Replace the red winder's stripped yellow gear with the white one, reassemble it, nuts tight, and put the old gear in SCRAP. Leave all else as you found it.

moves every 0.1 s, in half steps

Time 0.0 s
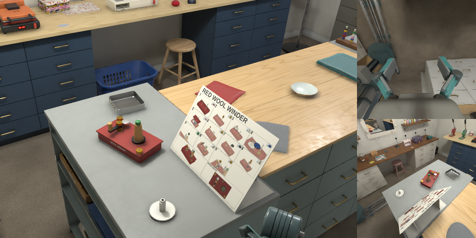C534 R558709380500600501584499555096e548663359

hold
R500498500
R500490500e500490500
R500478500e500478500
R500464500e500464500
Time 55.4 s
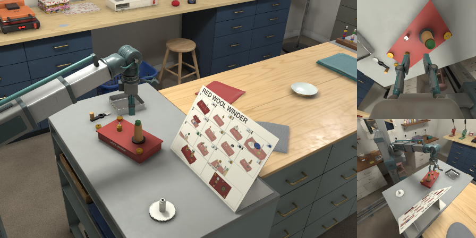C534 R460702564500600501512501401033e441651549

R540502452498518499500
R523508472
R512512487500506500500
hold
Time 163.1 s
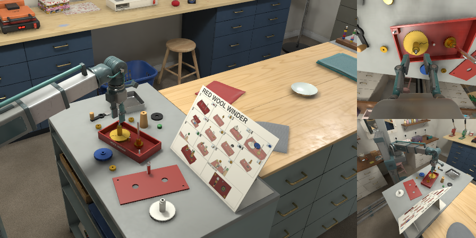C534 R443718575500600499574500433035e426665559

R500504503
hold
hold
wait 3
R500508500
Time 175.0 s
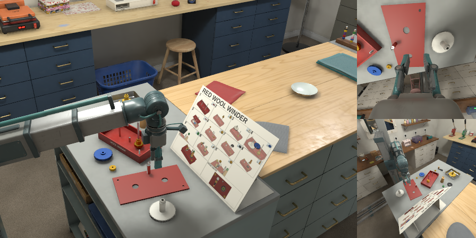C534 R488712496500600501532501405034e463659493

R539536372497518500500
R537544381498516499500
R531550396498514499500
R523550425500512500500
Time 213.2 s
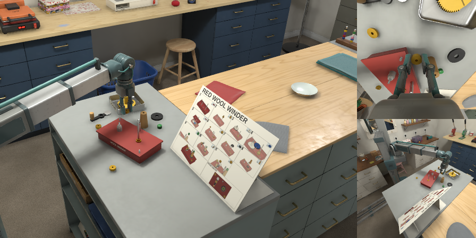C534 R447726603500600500570500572024e431672584

R478482469499378502500
R476486468499380502500
R478492469500382500500
R480496470500388500500
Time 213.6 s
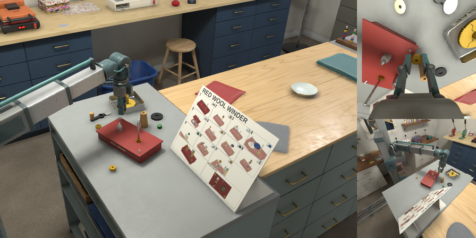C534 R444724598500600500507500600024e427669579

R485502477500410500500
R489506485500438500500
R494506491500466500500
hold
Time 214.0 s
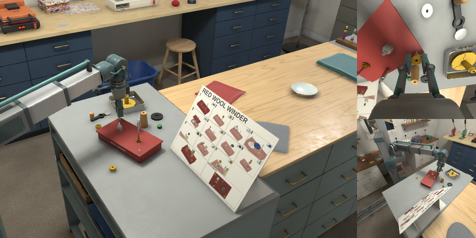C534 R441725595500600500465500594024e425670576

hold
hold
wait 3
R500504500
R500510500
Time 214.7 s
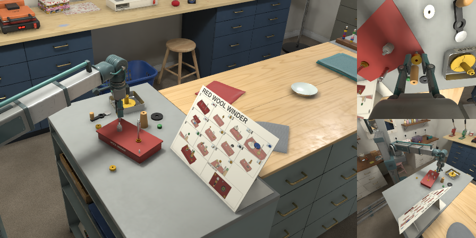C534 R441725594500600500463500593024e425670576

R500514500
R500516500
R500512500
R500510500
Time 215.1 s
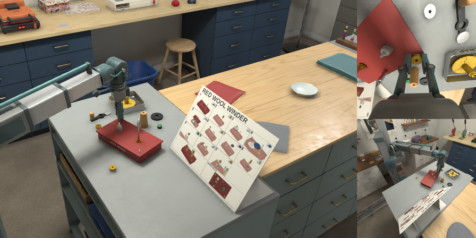C534 R441727594500600500463500593024e425672576

R500508500
R500508500
R500510500
R500512500
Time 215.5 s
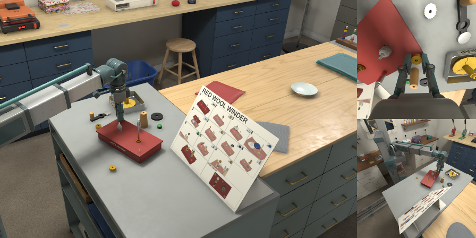C534 R441729594500600500463500593024e425674576

R500512500
R500510500
hold
hold
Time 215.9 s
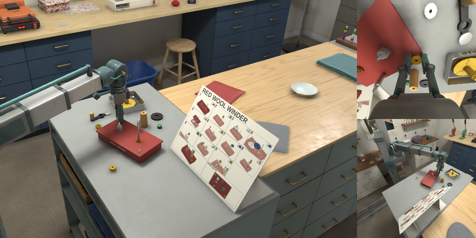C534 R441730594500600500463500593024e425675576

R500502500500548500500
R500502500500598500500
R500502500500638500500
R500502500500650500500
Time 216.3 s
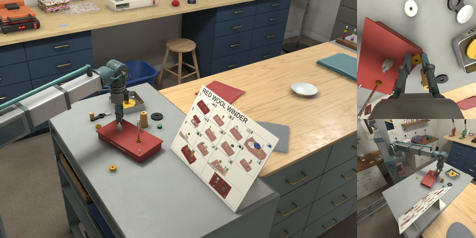C534 R441730594500600500516500599024e425675576

R500502500500652500500
R500502500500652500500
R500502500500654500500
R500502500500654500500
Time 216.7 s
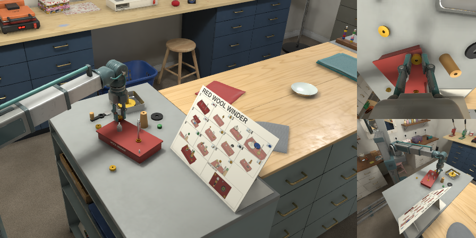C534 R441730594500600500587500550024e425675576

R500502500500654500500
R500502500500654500500
R500502500500654500500
R500502500500654500500
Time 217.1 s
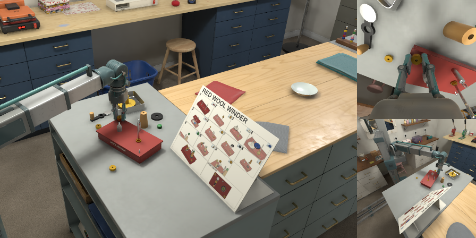C534 R441730594500600500593500464024e425675576

R500502500500654500500
R500502500500654500500
R500502500500654500500
R500502500500652500500
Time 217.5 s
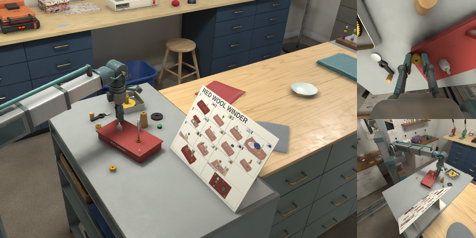C534 R441730594500600500530500405024e425675576

R500502500500652500500
R500502500500654500500
R500502500500654500500
R500502500500654500500
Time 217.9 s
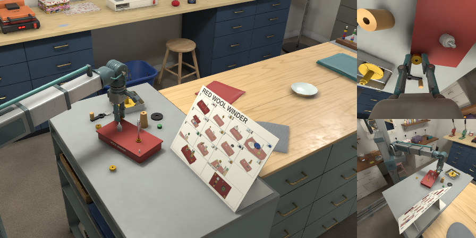C534 R441730594500600500445500416024e425675576

R500502500500654500500
R500502500500654500500
R500502500500654500500
R500502500500646500500
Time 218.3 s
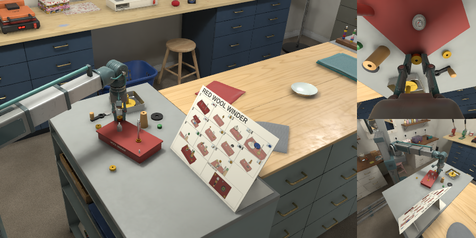C534 R441731594500600500401500490024e425675576

R500502500500604500500
R500502500500556500500
hold
hold
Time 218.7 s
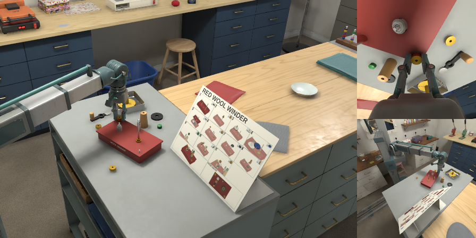C534 R441731594500600500403500525024e425675576

hold
hold
R500502500500498500510
R500502500500490500500
R500502500500450500500
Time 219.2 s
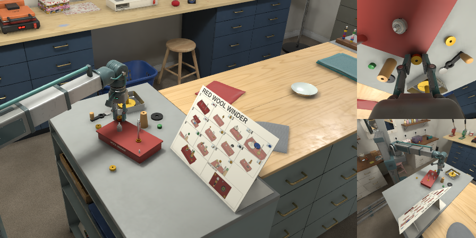C534 R441731594500600500402500522033e425675576

R500502500500404500500
R500500500500368500500
R500500500500352500500
R500500500500348500500
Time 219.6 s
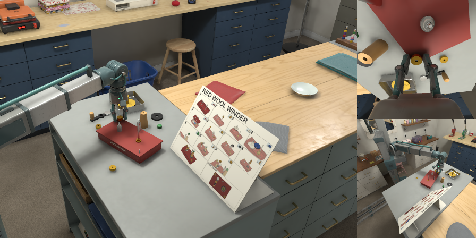C534 R441731594500600500413500451034e425676576

R500500500500346500500
R500500500500346500500
R500500500500346500500
R500500500500346500500
